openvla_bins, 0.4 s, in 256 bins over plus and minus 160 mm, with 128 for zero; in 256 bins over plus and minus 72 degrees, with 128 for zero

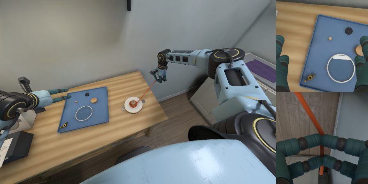R 166 -95 751, 0 60 80, -44 -72 53, 0, tips 19 -6 110, 19 6 107, -19 6 110, -19 -5 108. L -418 32 450, -29 -1 96, 89 -36 27, 112, tips 19 66 131, 19 -66 131, -19 -66 131, -19 66 131. Base. Camera 554, 0 -60 -80

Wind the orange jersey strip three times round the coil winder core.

129 127 129 128 128 128 0 128 128 128 128 128 128 128 128 128 128 128 128 128 128 128 128 128 128 255 128 128 128 128 128 128 128 128 128 128 128 128 128 128 128
